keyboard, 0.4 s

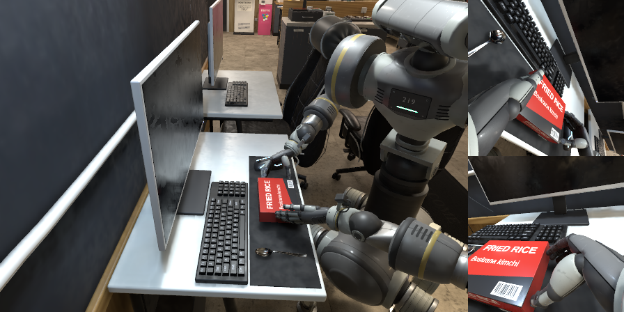R 156 602 833, -6 64 -77, -100 1 8, 67, tips 6 1 104, 14 82 105, 3 80 105, -10 81 102, -23 80 90. L 198 546 674, -20 -7 98, 80 -59 12, 25, tips 47 -87 63, 22 -121 81, 3 -128 86, -15 -122 82, -34 -104 71. Camera 1380, 1 52 85, 100 -1 0

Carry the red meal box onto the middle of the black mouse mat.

R> d2 f13 s3 x1 thumb 1 0 1 L> d1 f12 s1 x4 middle 1 -1 -1
